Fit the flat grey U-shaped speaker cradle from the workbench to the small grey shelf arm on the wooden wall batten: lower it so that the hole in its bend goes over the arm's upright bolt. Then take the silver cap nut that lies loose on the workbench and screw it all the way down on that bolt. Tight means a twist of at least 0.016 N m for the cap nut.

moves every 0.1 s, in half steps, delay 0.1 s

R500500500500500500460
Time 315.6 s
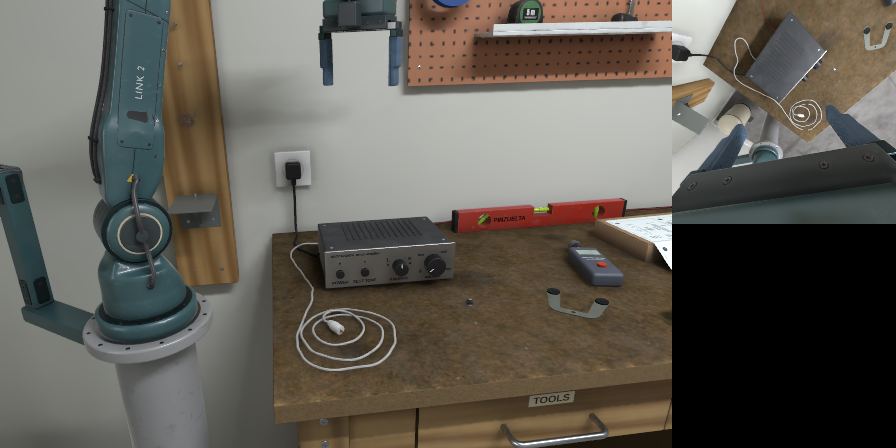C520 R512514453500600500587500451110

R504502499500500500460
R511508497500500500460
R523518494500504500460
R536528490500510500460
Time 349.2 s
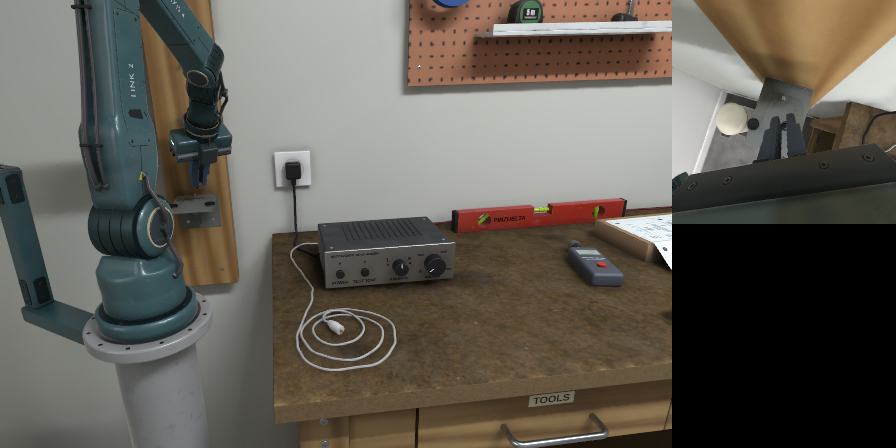C520 R426564491472587541580498559009

R481510542499500504500
R489506528
hold
R499500504
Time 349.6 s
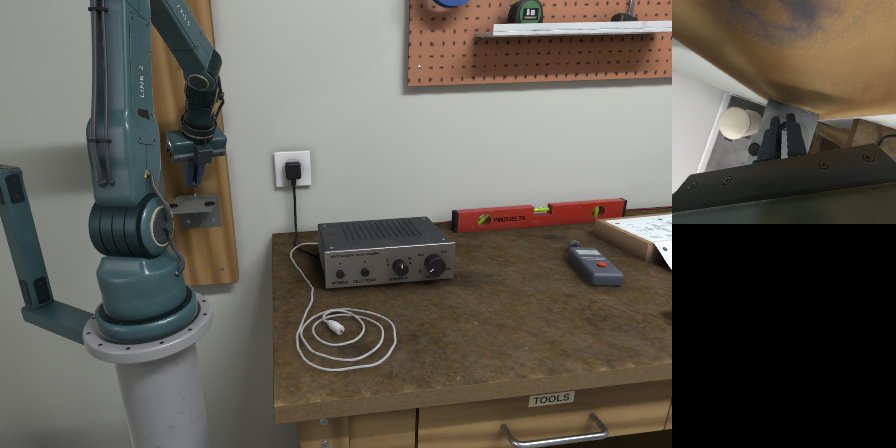C520 R422566499470587540580500560009

R502500501
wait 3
R500502500
R502506501
R502510501
R501512503
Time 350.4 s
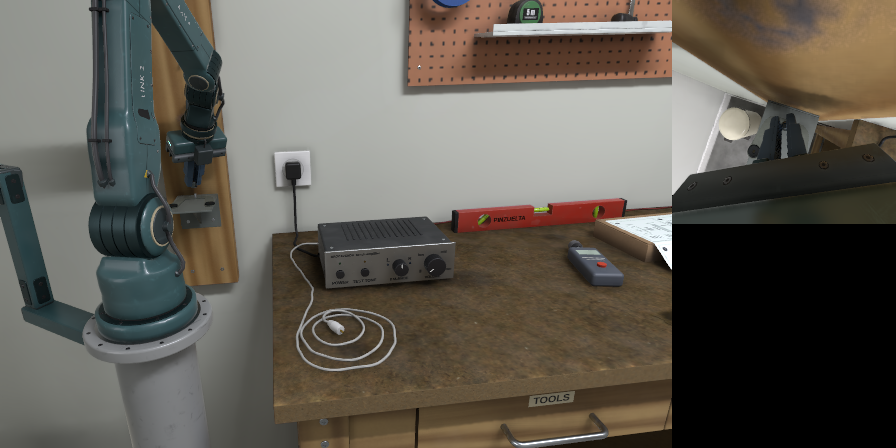C520 R422567499470586540580500560009

R499510502
R500510500
R500508500
R500508500
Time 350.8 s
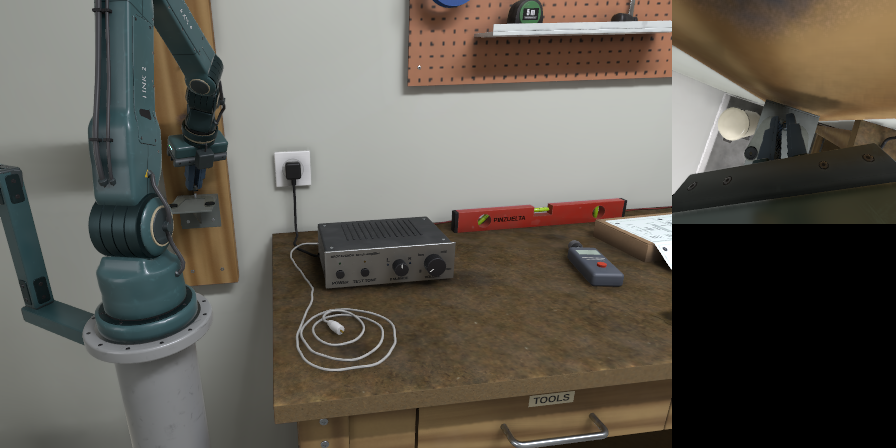C520 R422569500470586540580500560009

hold
R500504500
hold
R500504500
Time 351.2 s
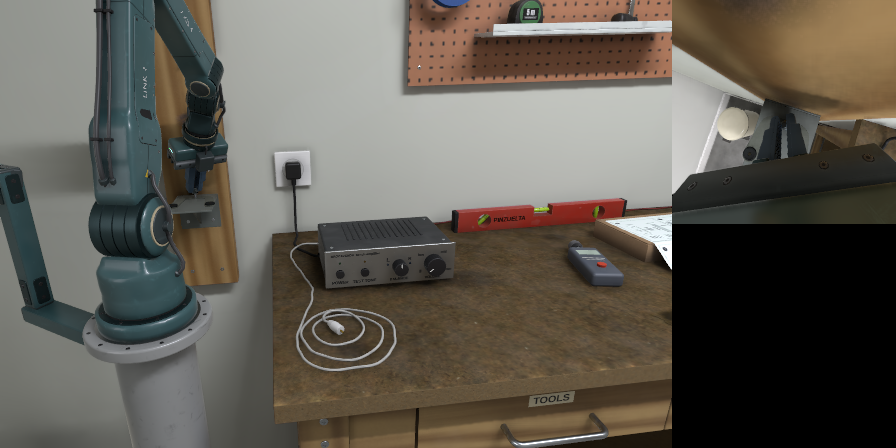C520 R422570500470587540580500560009

hold
R500500500
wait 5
R502500501
R502502501
R502502501500504500500
R502502501500510500500
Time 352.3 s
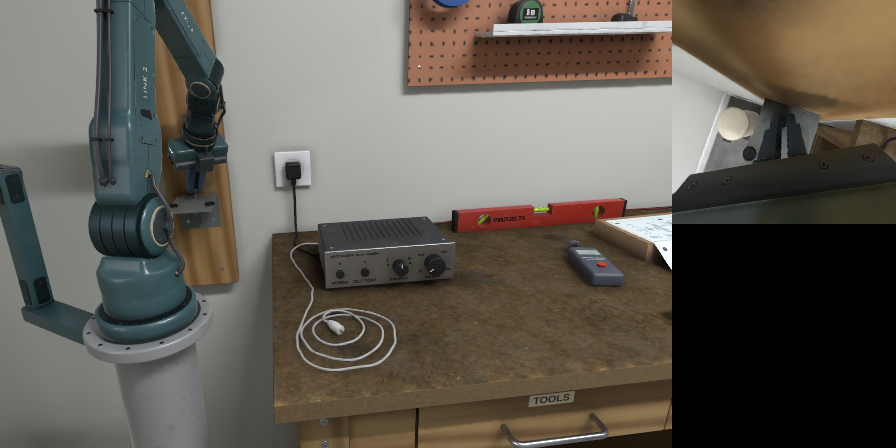C520 R422570499469586540580500560009

R502502501500520500500
R501502503500530500500
R503502503500538500500
R504502501500540500500
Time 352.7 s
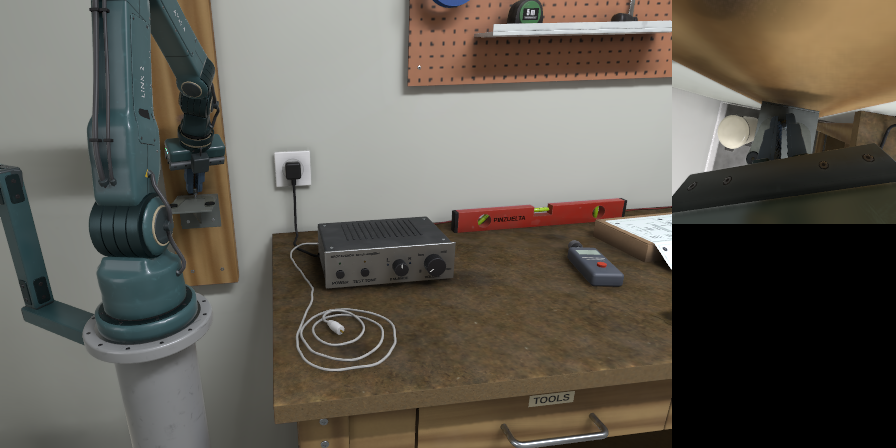C520 R422570500476586544588500547009

R504502501500542500500
R504502501500542500500
R504502501498542499500
R504502501498542499500
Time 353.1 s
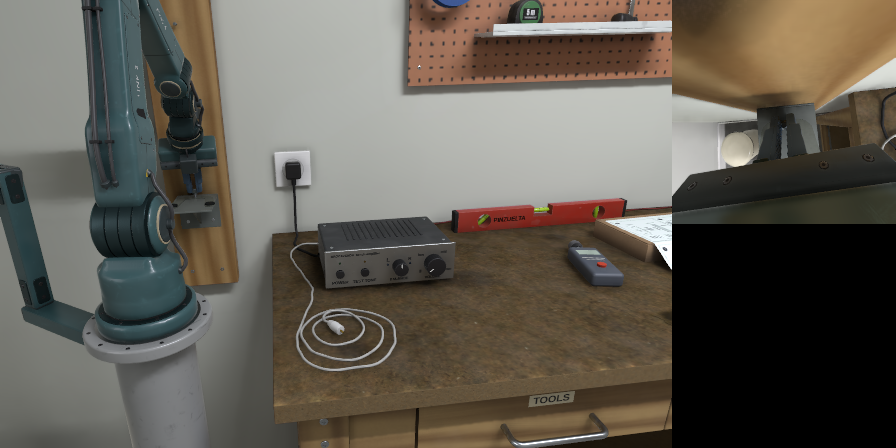C520 R422570500490586549598500520009

R504502501500542500500
R504502501500542500500
R504502501500542500500
R504502501500540500500
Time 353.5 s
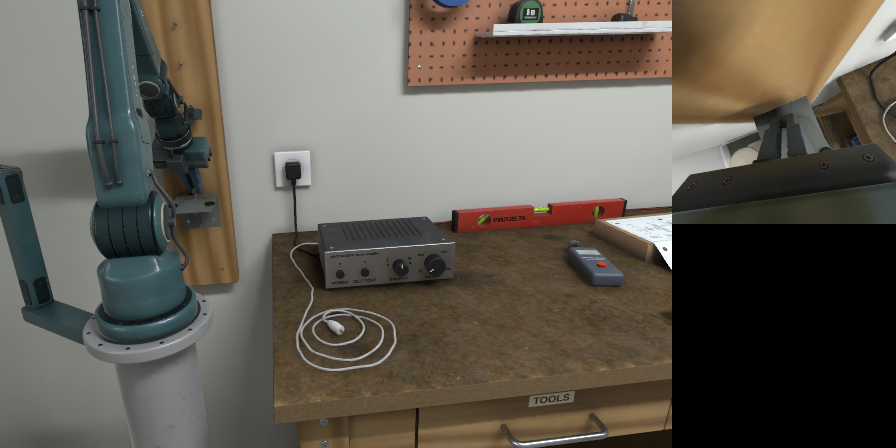C520 R423570500505587550600500491009

R504502501500538500500
R502502501500536500500
R502502501500526500500
R502500501500516500500
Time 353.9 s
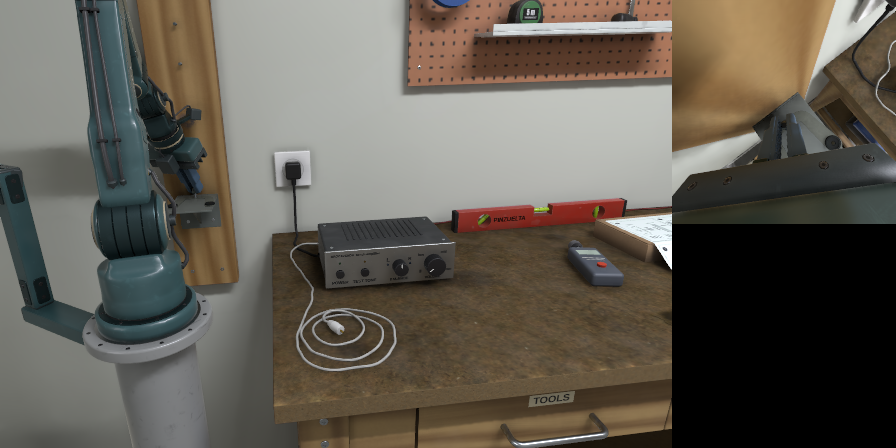C520 R423570500517586547594500466009

R502498501500508500500
R502494501
hold
hold
hold
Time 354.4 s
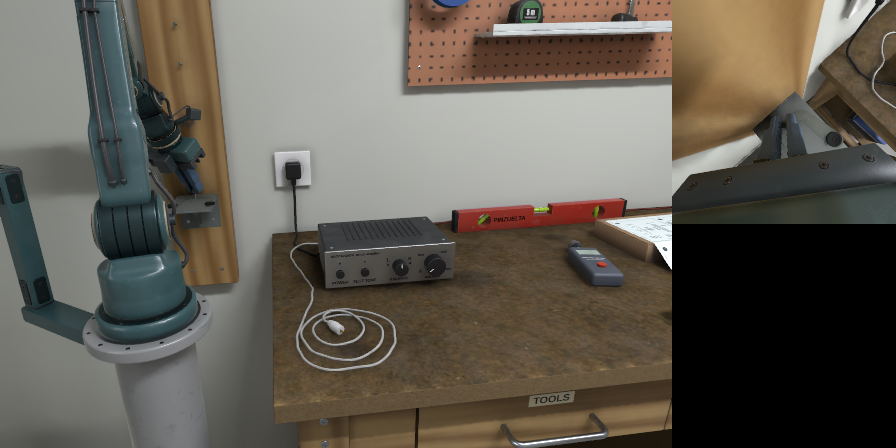C520 R423570500519587546592500461009

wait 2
R502496501500500500510
R502500501500498500500
R500500500503492499500
R499500502505482497500
R499500502507468498500
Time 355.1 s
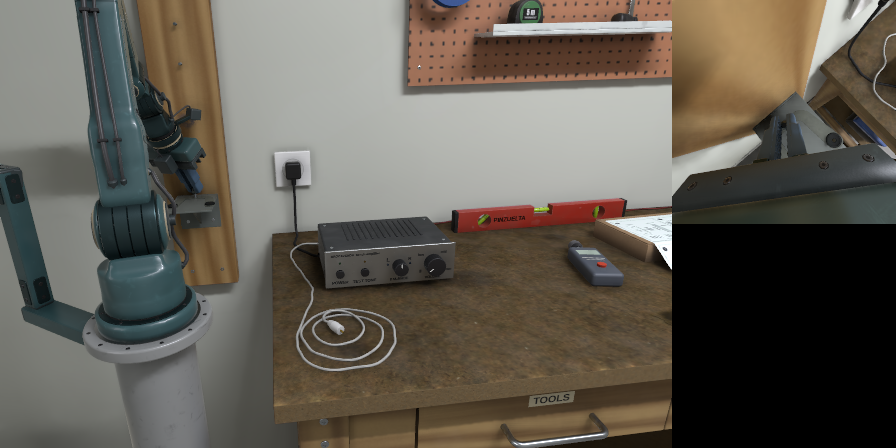C520 R423570500518586547593500464015

R499498502509456499500
R498498499511450499500
R496498501513450500500
R496500501513452500500
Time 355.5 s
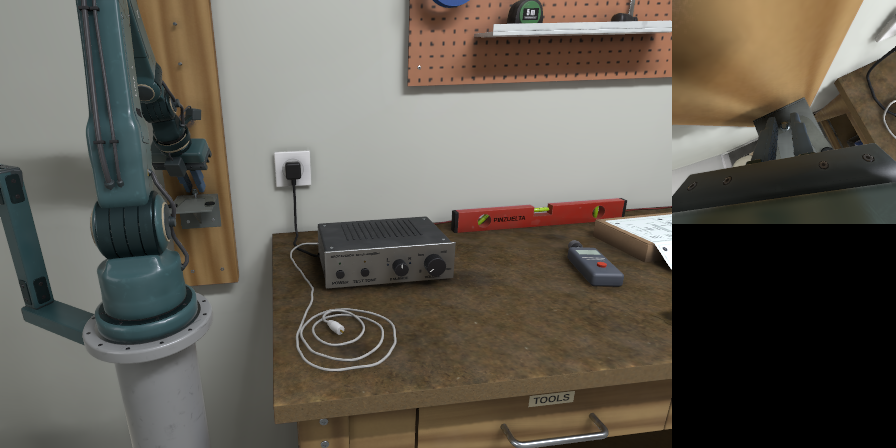C520 R423570500503583556600501494019

R497500501513452500500
R498500499510452501500
R498500499510450503500
R496498499508448502500
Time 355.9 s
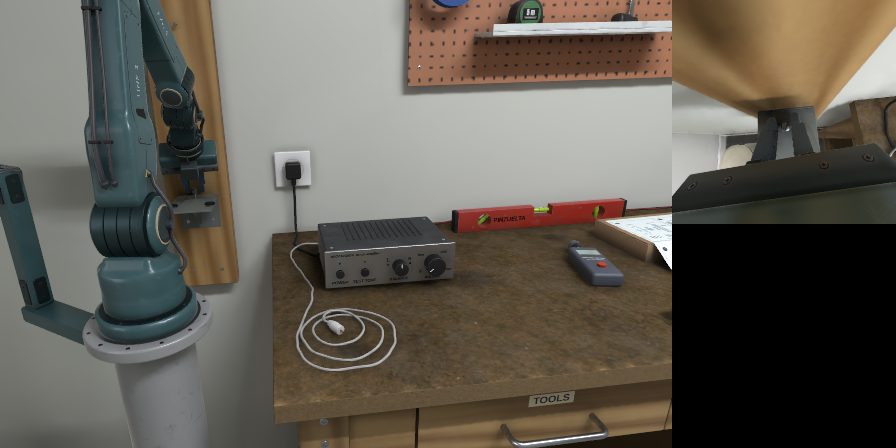C520 R422570500483578560596500528019

R496498499504448501500
R496498499500456500500
R498502499500470500500
R498500499500484500500
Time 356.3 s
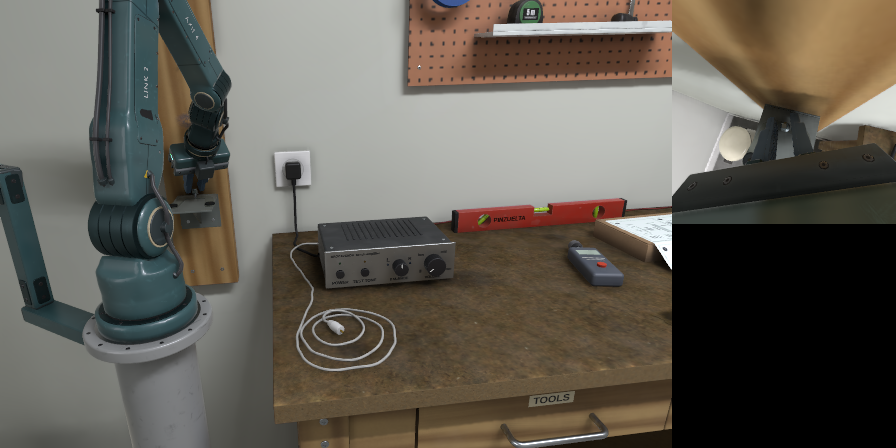C520 R422570500463577553582500557019

R500500500
hold
hold
R500502500500502500489
hold
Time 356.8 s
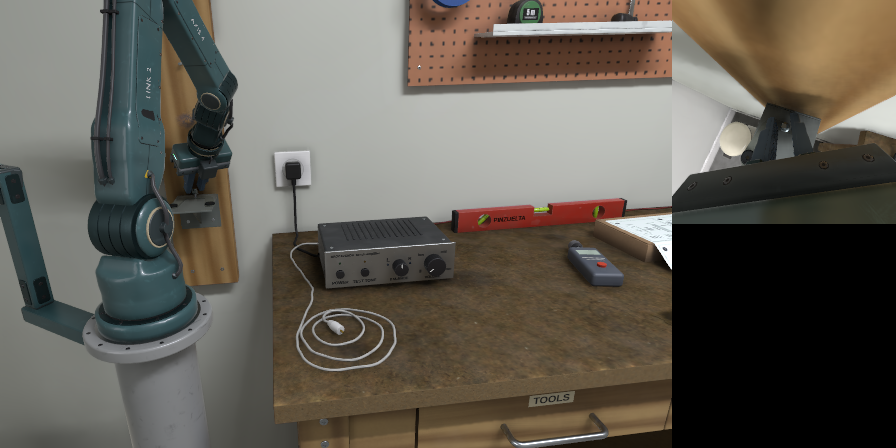C520 R422570500461576551580500560019

R500500500500510500500
R502500501500520500500
R501500503500534500500
R501500503500546500500
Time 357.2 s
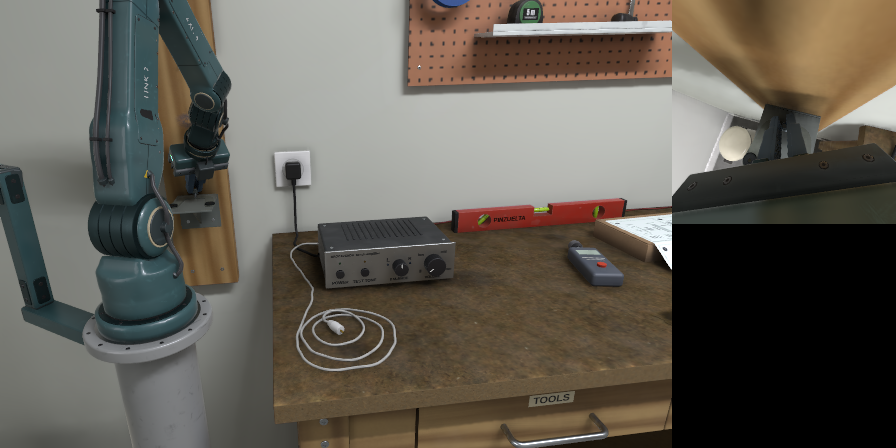C520 R422570500466576555585500553010

R504500501500552500500
R504500501500552500500
R504500501500550500500
R504502501499550502500
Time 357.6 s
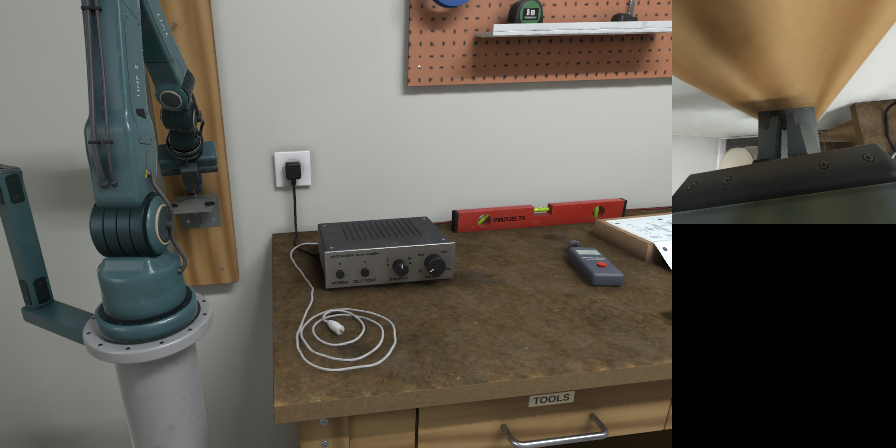C520 R422570500488576563598499520010

R504502501499550502500
R504502501497550501500
R504502501498552499500
R504500499500556500500
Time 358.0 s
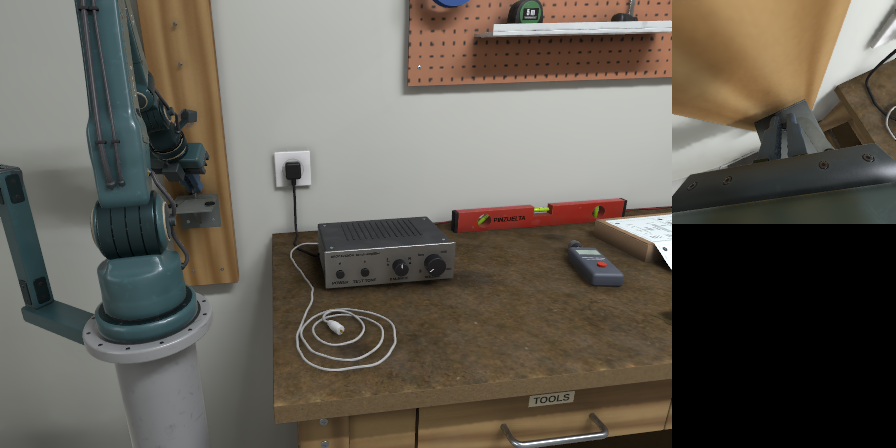C520 R423570500510577563599500484010

R504500499502562501500
R504500499501564503500
R504500499501554503500
R503500499502538501500
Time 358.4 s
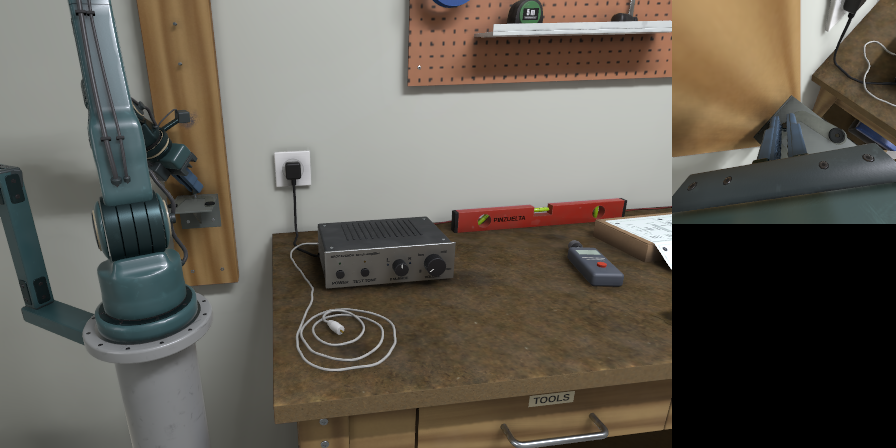C520 R424570500536577553583500445010

R502500501500520500500
hold
R500500500
hold
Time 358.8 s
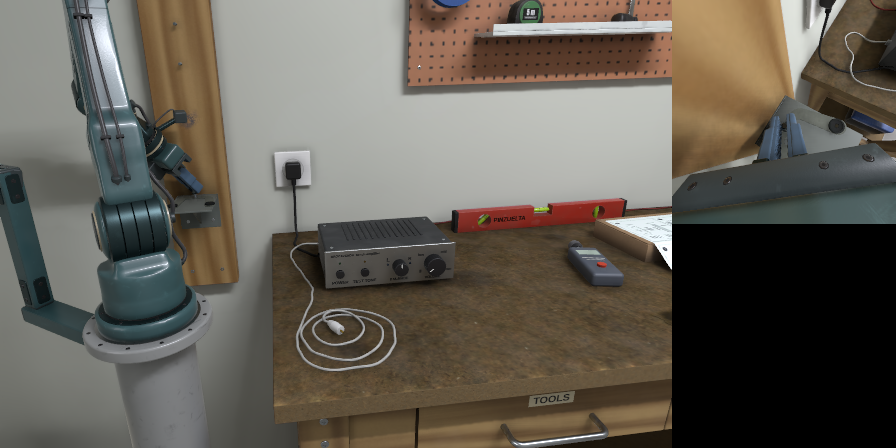C520 R424570500542577548575500434010

hold
R500500500500498500510
R500500500500496500500
R499500502500488500500
R499500502500474500500
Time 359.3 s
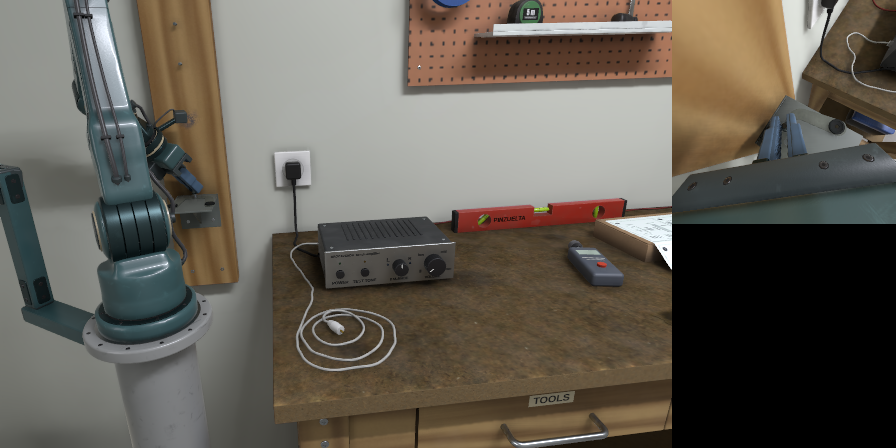C520 R424570500541577549577500436010

R497500501500456500500
R497500501500442500500
R497500501500436500500
R496500501500440500500
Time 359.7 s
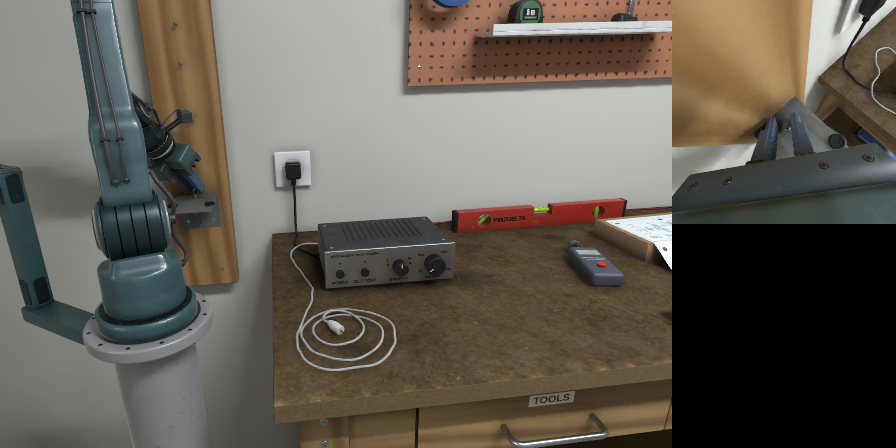C520 R423570500523577560593500464020

R496500501502444501500
R496500501500448500500
R498500499500450500500
R496498499500452500500
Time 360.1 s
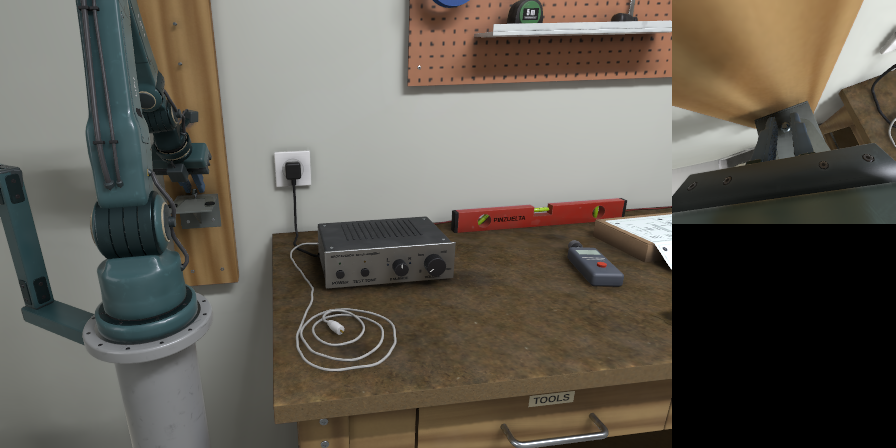C520 R423570500499577564600500502020

R496500499500450500500
R496498501500448500500
R496500501500446500500
R496500499500440500500
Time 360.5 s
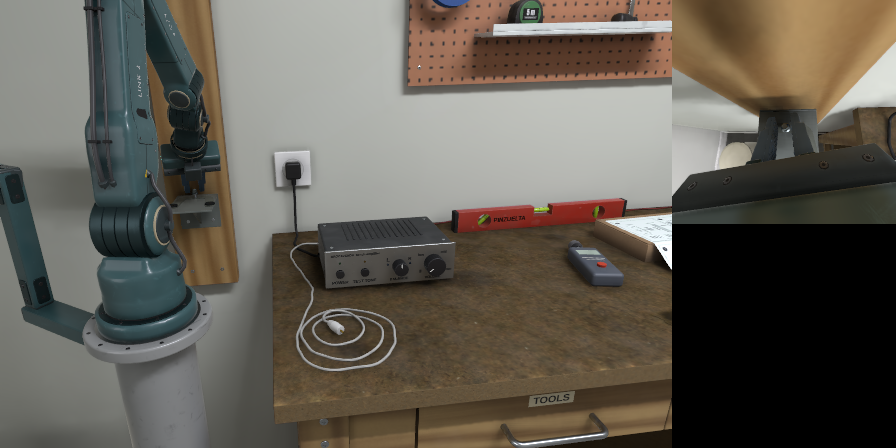C520 R422570500477577560593500536020

R497500497500434500500
R497500497500432500500
R497500497500442500500
R497500497502458501500
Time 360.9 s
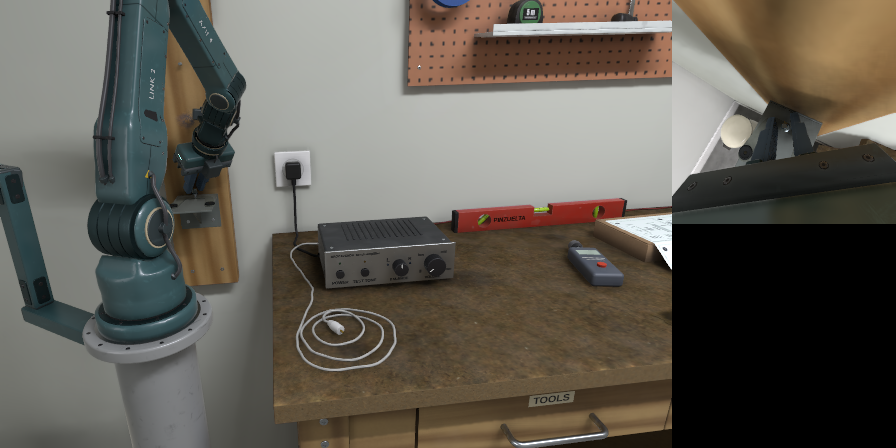C520 R421570500453577544568500573020

R499500497500478500500
hold
hold
hold
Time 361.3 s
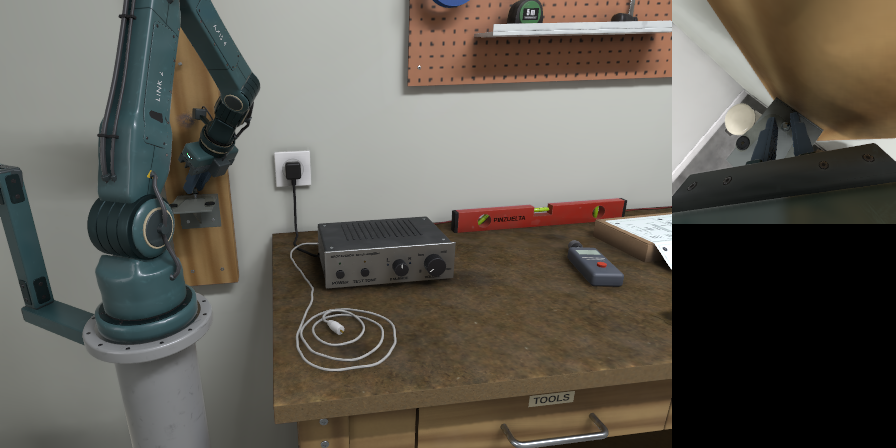C520 R421570499447577537557500582020

R499502502500502500489
R499502502500504500500
R499500502500514500500
R500500500500528500500
R501500503502548501500
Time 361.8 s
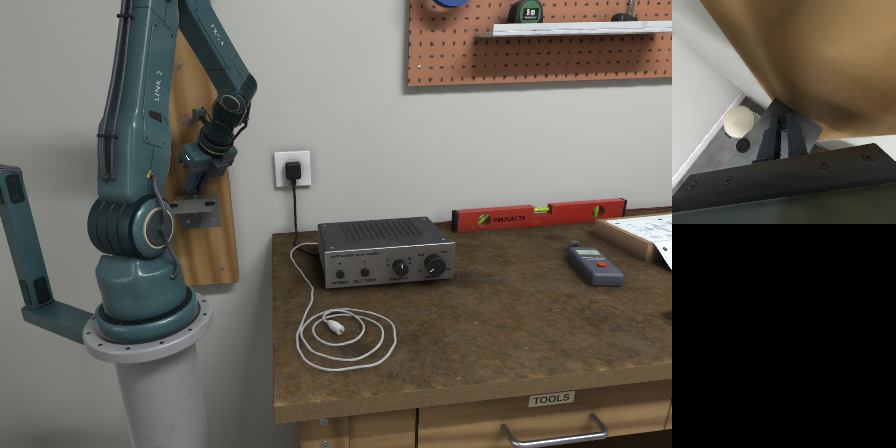C520 R421570500450577540562500578010

R503500503500562500500
R503500503499566502497
R503500503499562502505
R504500501499556502500
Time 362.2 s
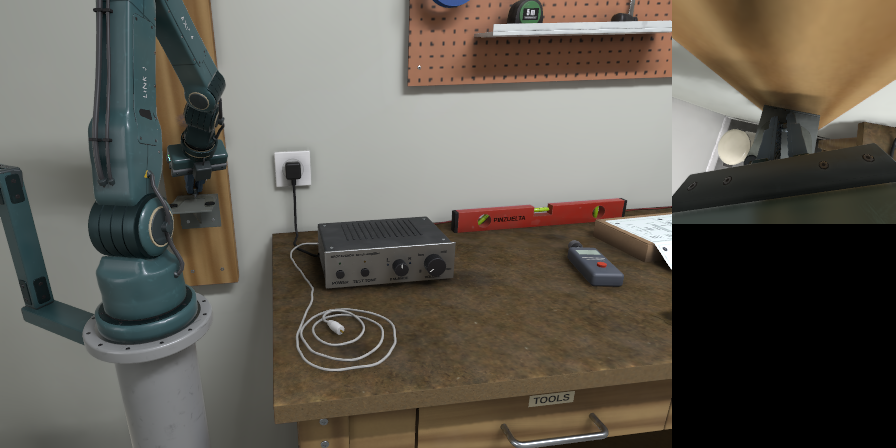C520 R422570500471576558589500545010

R502500501497552501500
R502500501499550502500
R502500501499548502500
R502500501499548502500
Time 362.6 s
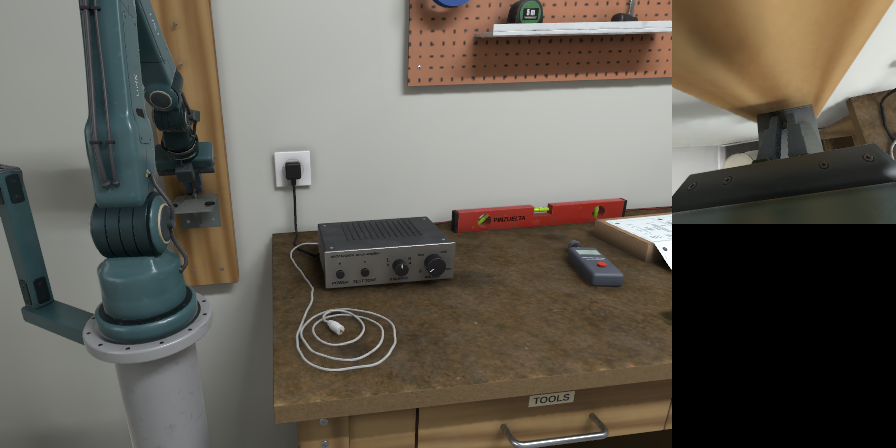C520 R423570500494576564599499510010

R502500501499550502500
R503500499499552502500
R503500499499556502500
R503500499499560502500
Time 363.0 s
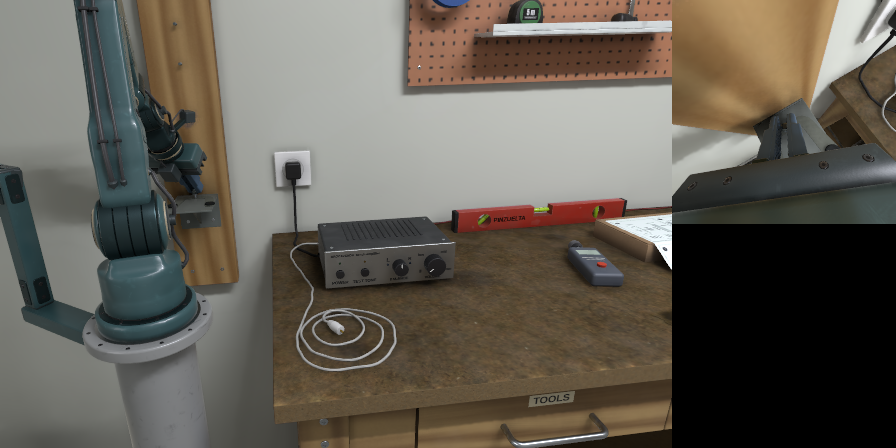C520 R423570500517577562597499475010

R503500499502564501500
R503500499502554501500
R501500498501538503500
R500500500499520502500
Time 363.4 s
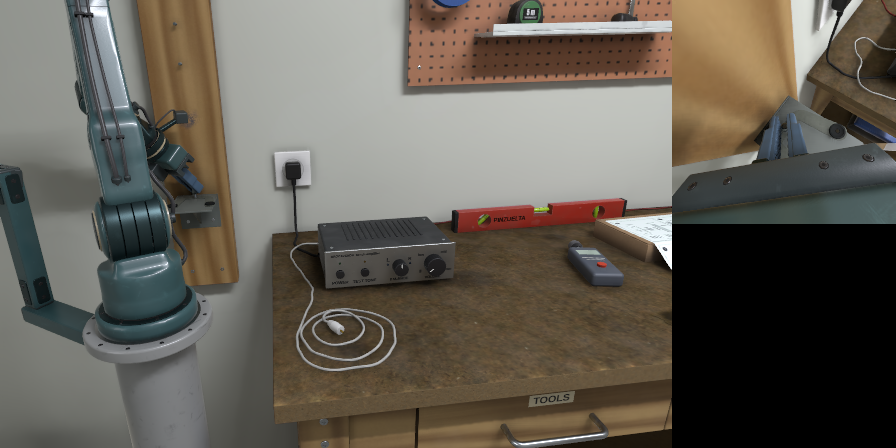C520 R424570500540576551579500439010

hold
hold
R500500500499500502510
R499500502499498502509
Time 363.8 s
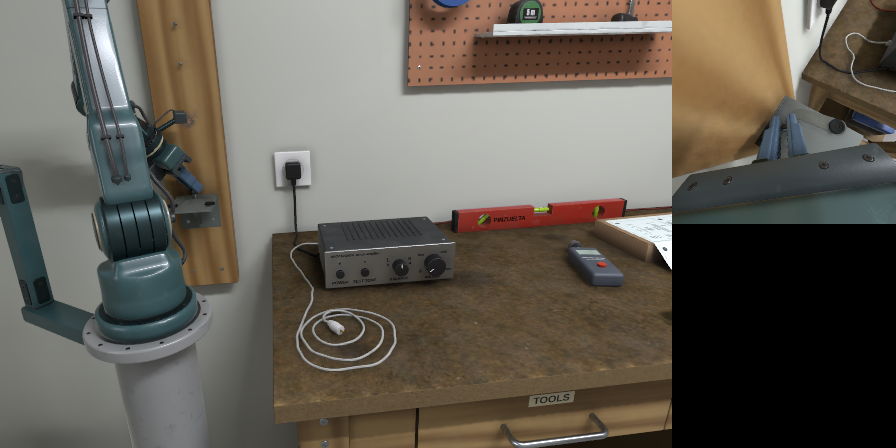C520 R424570500543576549575500434010

R497500501500486500500
R497500501500474500500
R500502500500456500500
R497500501500442500500
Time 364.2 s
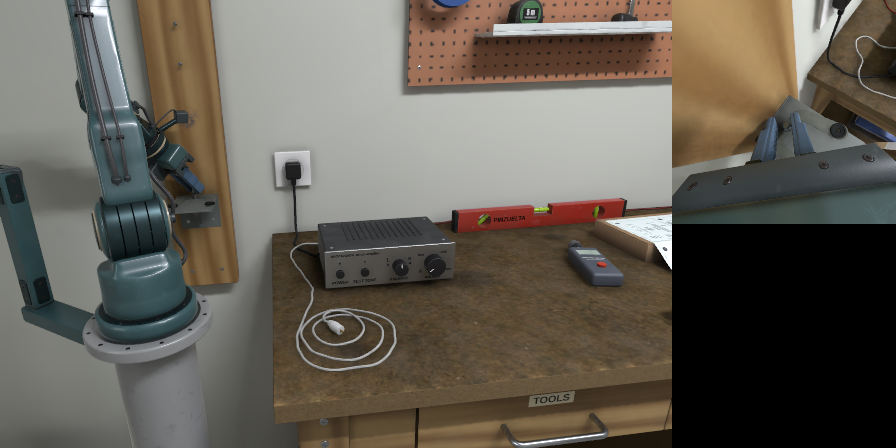C520 R424570500536577553583500444020

R497500501500436500500
R496500501500440500500
R496500501500446500500
R496500499500448500500
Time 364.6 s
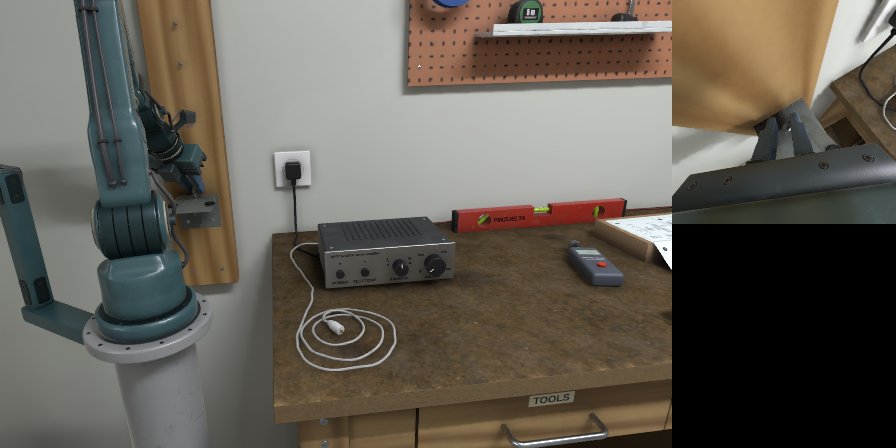C520 R423570500511577563599500484019

R498500499500450500500
R498500499500450500500
R496500501500450500500
R496500501500450500500
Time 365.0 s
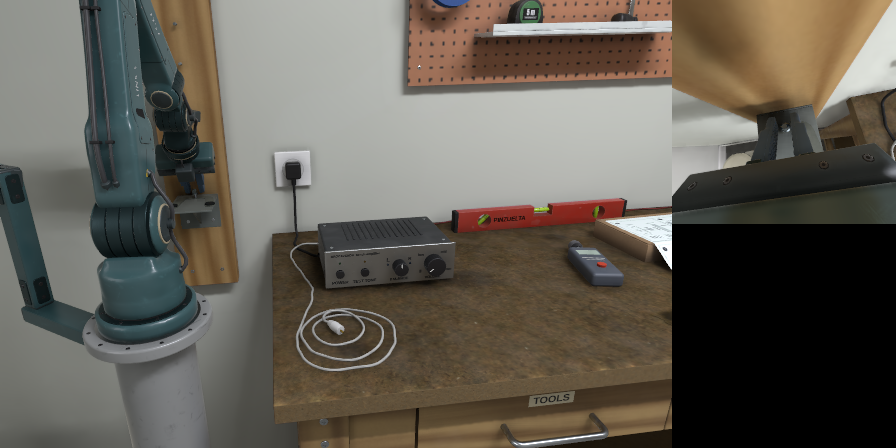C520 R422570500488577563598500519019

R496498499500446500500
R497500497500440500500
R497500497502434501500
R494500498500432500500
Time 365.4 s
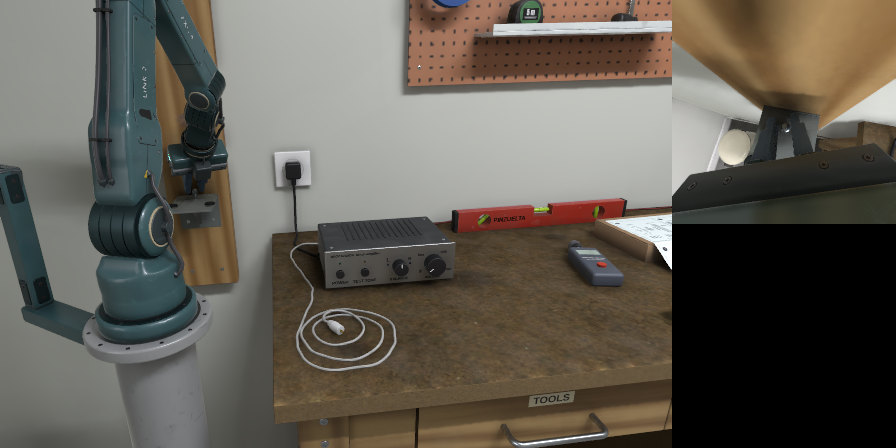C520 R422570500465577554584500555019

R497500497500442500500
R499500497500458500500
R499500497500478500500
hold
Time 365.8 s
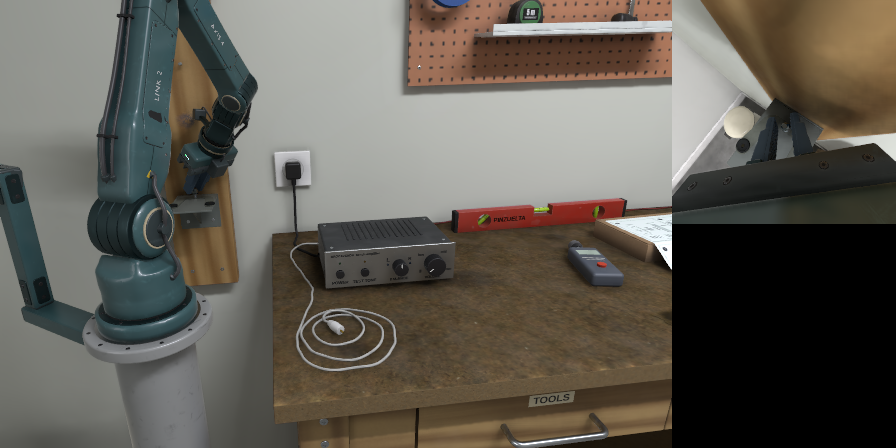C520 R421570499448577538559500581019

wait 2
R499500502500500500489
R500500500500504500500
R502500501500514500500
R502500501500528500500
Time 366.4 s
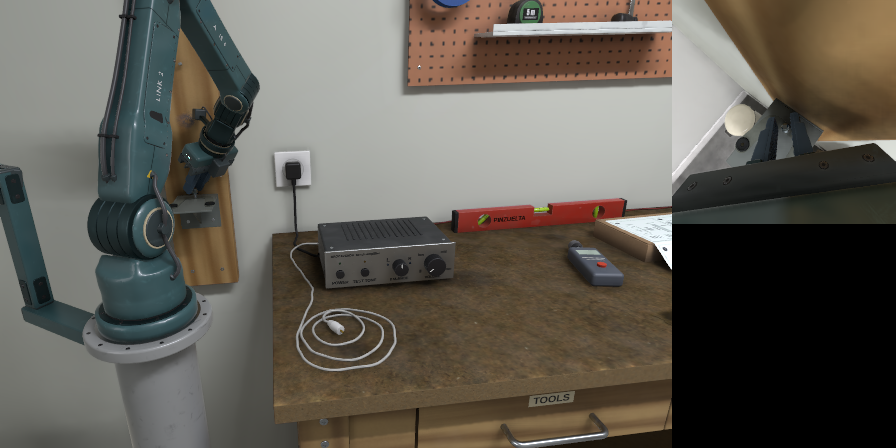C520 R421570500448577537558500581018

R501500503500546500500
R503500503500562500500
R503500503500566500500
R503500503499562502500
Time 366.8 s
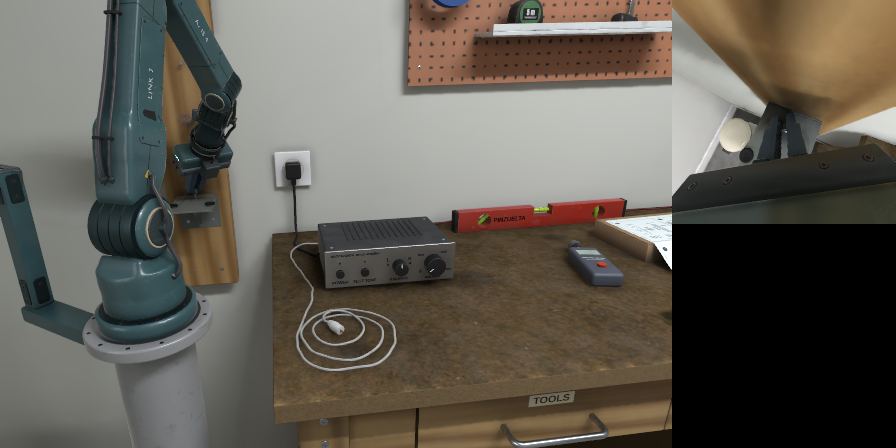C520 R422570500462577551580500560010

R504502501499556502500
R504502501499554502500
R504502501497550501500
R502502501497548501500
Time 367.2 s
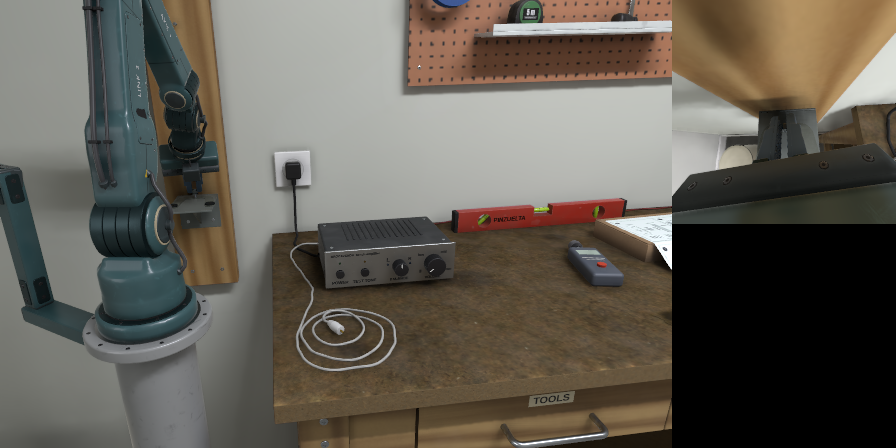C520 R422570500485576563597500523009

R502502501499548502500
R504502501499548502500
R504502501499552502500
R503502499500558500500
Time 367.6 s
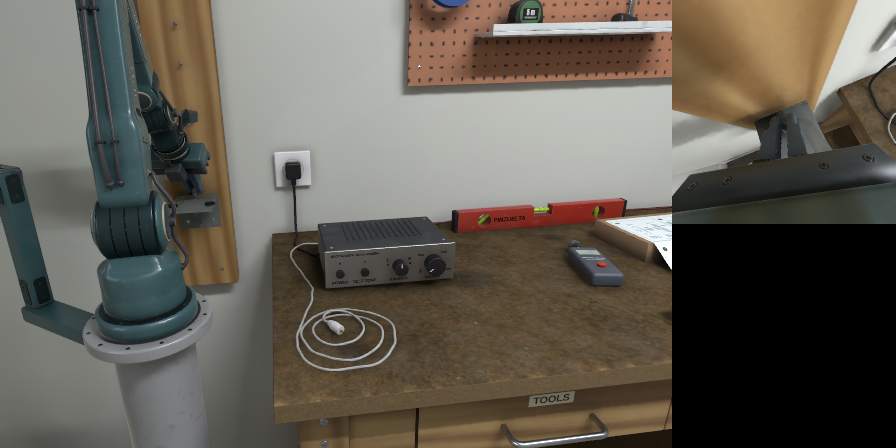C520 R423570500507577564599500489009

R503502499500562500500
R503502499499564502500
R503502499499554502500
R501502498501540503500
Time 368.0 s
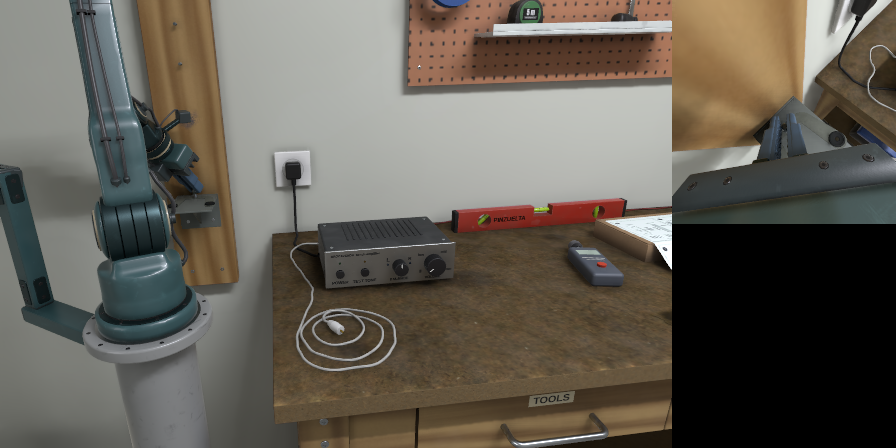C520 R424570500533576555586499449009

R500502500501520503500
hold
hold
R500502500499498502510
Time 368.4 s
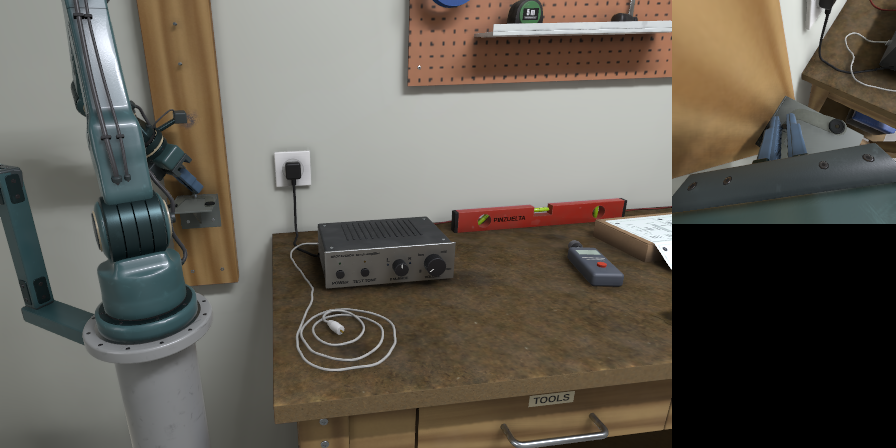C520 R424570500543576549575500434009

R499502502499496502500
R497502501500486500500
R497502501500474500500
R499502502500456500500
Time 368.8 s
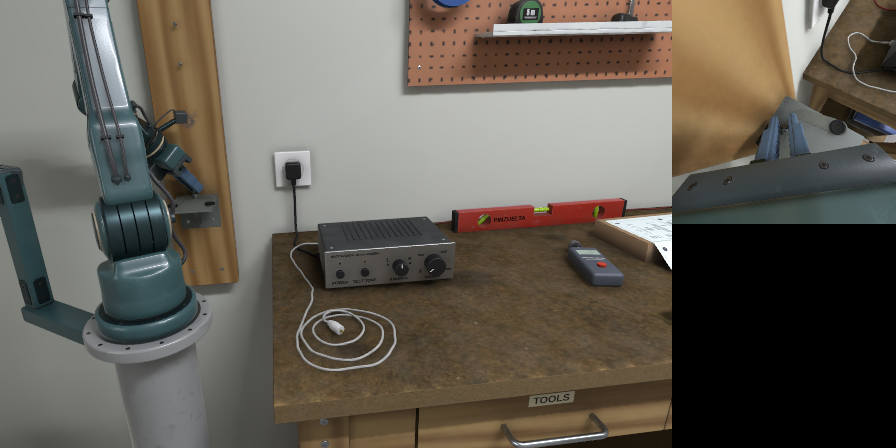C520 R424570500540576550578500437020

R497500501500442500500
R497500501500436500500
R496500501500440500500
R497498501500444500500
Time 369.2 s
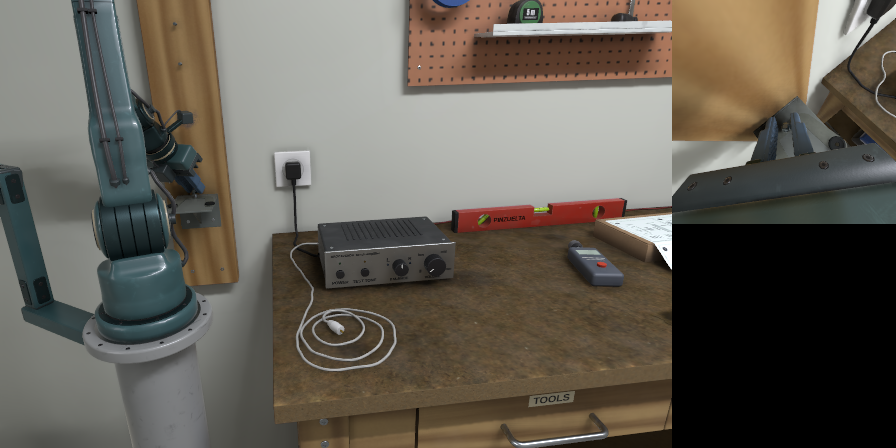C520 R423570500520576561595500469019

R496498501500448500500
R498500499500450500500
R496500499500452500500
R496500499500452500500
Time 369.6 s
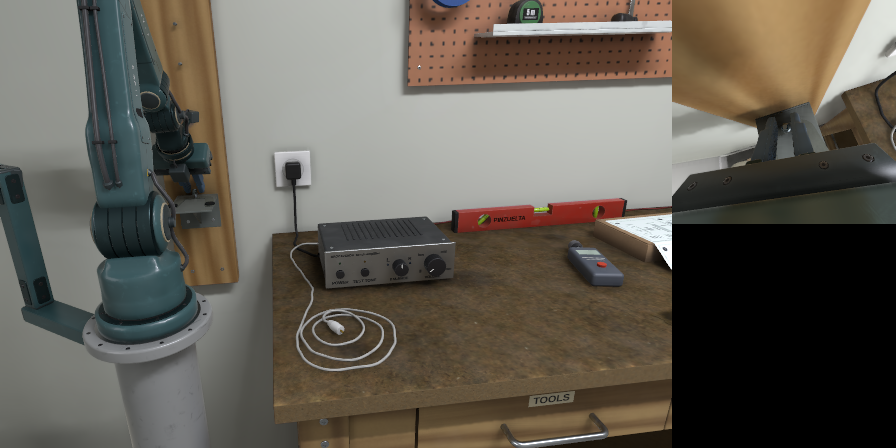C520 R423570500496576564600500506019

R496500501500448500500
R496500501500444500500
R496500499500440500500
R497500497500434500500
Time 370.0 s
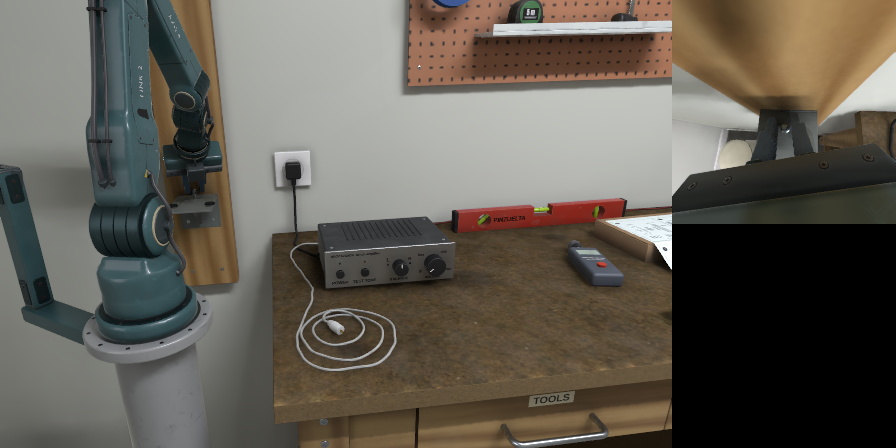C520 R422570500474577559591500541019

R497500497500432500500
R497500497502442501500
R497500497502458501500
R499500497500478500500
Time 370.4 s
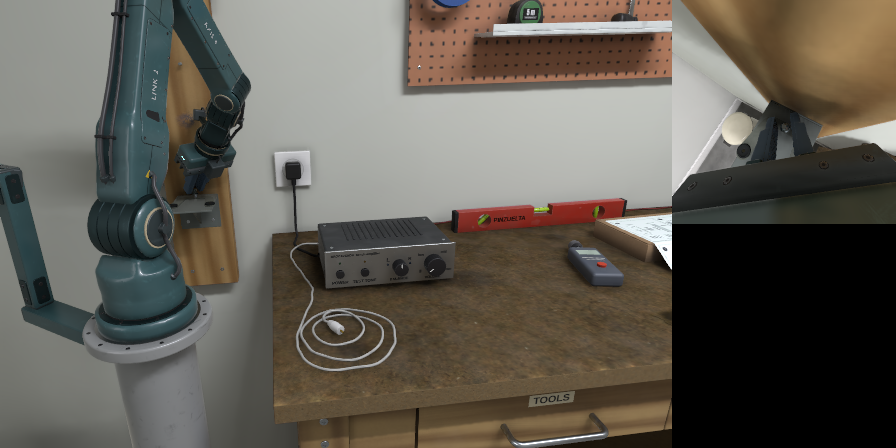C520 R421570500451576542565500576019

hold
hold
R499500502500500500500
hold
